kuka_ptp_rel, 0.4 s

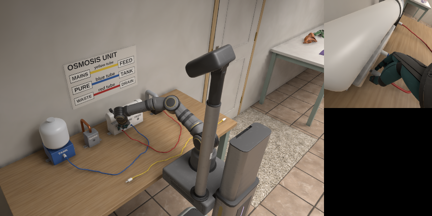R joints 7 66 55 68 98 -75 -24, 617 146 47, 39 27 -88, 1 -96 -29, 12, tips 13 23 104, 13 56 106, 6 38 53. Torso joints 556. Base. Camera -493 802 1074, 61 -56 -56, -66 -75 2

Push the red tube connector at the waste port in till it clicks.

PTP_REL {A1 2.97, A2 -3.24, A3 0.54, A4 8.71, A5 0.04, A6 1.04, A7 4.71}
GRIP(10.8)
SET_middle({middle_x 0.0, middle_y -1.2, middle_z 4.4})
